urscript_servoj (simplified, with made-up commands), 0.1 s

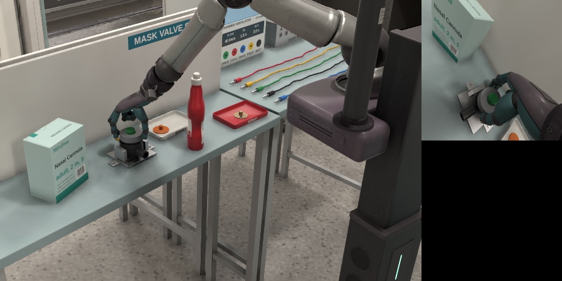R joints -59 66 -29 86 -69 -22 84, 517 405 972, 0 0 -100, 70 71 0, 66, tips 15 6 124, 24 87 126, 6 87 125, -10 41 64, -22 39 59. Torso joints 888. Base. Camera -785 1077 1784, 70 -51 -50, -58 -81 3
servoj([-1.0275, 1.1444, -0.5111, 1.5000, -1.2005, -0.3883, 1.4720])
rq_move(80)
set_thumb([0.015, 0.006, 0.124])
set_index([0.024, 0.087, 0.126])
set_middle([0.006, 0.087, 0.125])
set_ring([-0.010, 0.041, 0.064])
set_little([-0.022, 0.039, 0.059])
set_torso([0.888])
set_base([0.000, 0.000, 0.0000])

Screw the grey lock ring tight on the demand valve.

servoj([-0.9356, 1.1808, -0.5278, 1.4175, -1.3730, -0.6804, 1.2703])
rq_move(104)
set_thumb([0.015, 0.011, 0.124])
set_index([0.024, 0.083, 0.126])
set_middle([0.006, 0.082, 0.125])
set_ring([-0.010, 0.041, 0.066])
set_little([-0.021, 0.039, 0.059])
